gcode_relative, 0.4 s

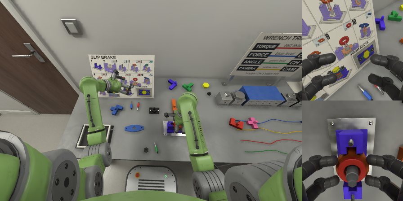R 392 -145 63, 0 -1 -100, 100 1 0, 41, tips 19 -29 130, 18 28 130, -18 27 129, -18 -30 130. L 606 171 169, 59 -50 -63, -64 -77 0, 52, tips 18 34 134, 18 -34 133, -18 -33 133, -18 34 134. Base. Head 2 57. Camera 102 3 764, 55 2 -84, 4 -100 0

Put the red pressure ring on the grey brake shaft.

T1 G91 G1 X0.9 Y0.1 Z14.2 A0.0 B0.0 C0.0 S38.2
T1 M100 (index) 0.0 -2.2 -0.2
T1 M100 (middle) 0.0 -0.5 1.0
T1 M100 (ring) 0.0 3.5 -0.8
T2 G91 G1 X0.0 Y0.0 Z0.0 A0.0 B0.0 C0.0 S51.5
